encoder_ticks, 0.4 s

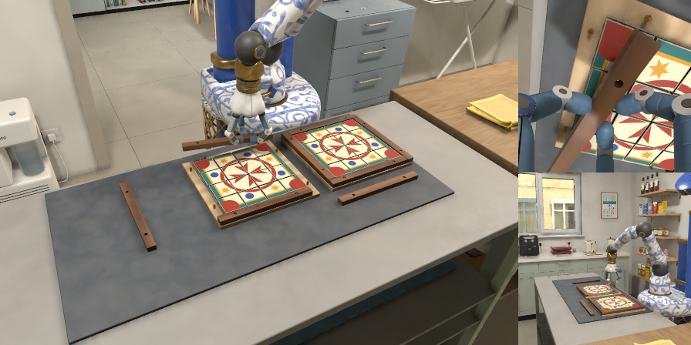R joints -36 38 -88 128 45 56 -67, 336 -201 72, 1 -6 -100, 98 -19 2, 25, tips 0 -22 132, 17 10 132, -17 10 132. Torso joints 520. Base. Camera 1179 -601 680, -70 37 -61, 46 89 1
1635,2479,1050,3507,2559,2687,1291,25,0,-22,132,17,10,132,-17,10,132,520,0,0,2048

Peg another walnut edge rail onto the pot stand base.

1549,2435,1007,3595,2530,2626,1187,10,0,-18,130,16,5,131,-16,7,130,520,0,0,2048
